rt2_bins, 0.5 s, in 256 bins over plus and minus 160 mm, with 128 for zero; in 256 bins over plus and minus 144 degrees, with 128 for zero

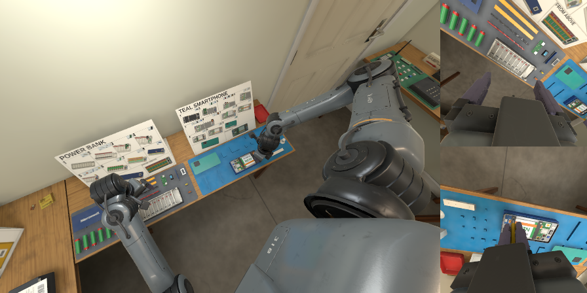R 218 -405 89, 0 0 -100, 5 100 0, 13. L 495 87 221, 0 0 -100, 0 -100 0, 94. Base. Head -52 66. Camera 197 -47 902, 25 -32 -91, -79 -62 0

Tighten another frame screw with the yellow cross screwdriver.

0 128 128 128 128 128 118 233 128 128 128 128 128 128 0 128 128 128 128 128
